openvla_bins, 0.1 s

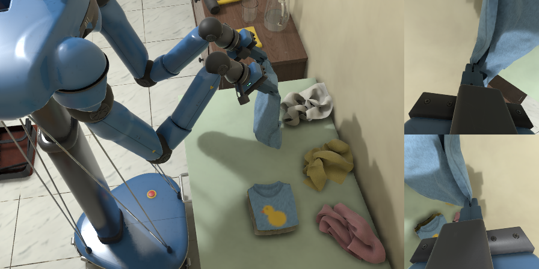R 223 -142 1346, 79 27 55, 60 -53 -60, 3. L 202 -264 1435, 79 27 55, -60 54 60, 3. Base. Camera 2172, -5 -58 -81

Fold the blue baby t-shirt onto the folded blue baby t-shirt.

122 134 135 128 125 130 1 123 134 135 128 125 130 0 128 128 128
